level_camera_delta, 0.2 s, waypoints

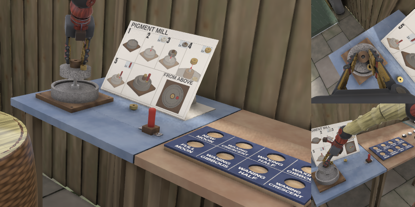R -251 389 1534, -15 86 50, 96 0 28, 39. Base. Camera 545, 3 33 94, 100 -8 0

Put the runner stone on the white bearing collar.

R500503500500500500491 B500500500
